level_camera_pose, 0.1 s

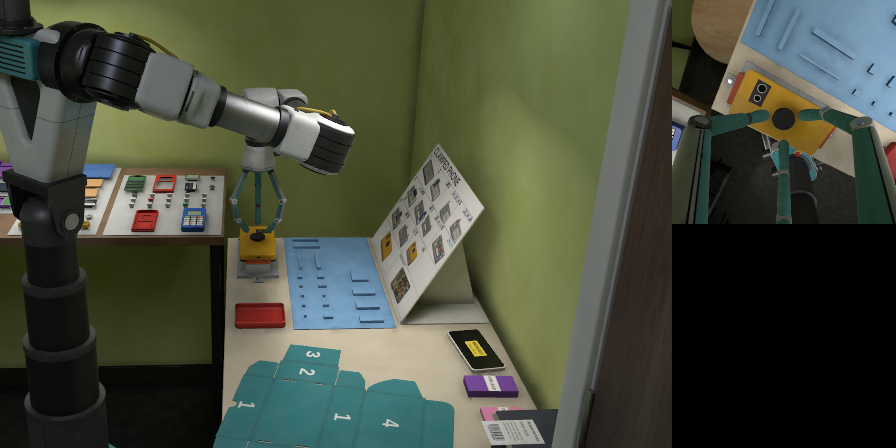R -151 787 1809, 0 100 0, 9 0 -100, 46, tips 0 -29 199, 25 14 199, -25 15 199. Base. Camera 1677, 2 39 92, 100 -4 0
R462697702500600500509500400046t500500500i500500500m500500500 B500500500

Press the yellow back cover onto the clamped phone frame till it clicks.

R462689702500600500508500400046
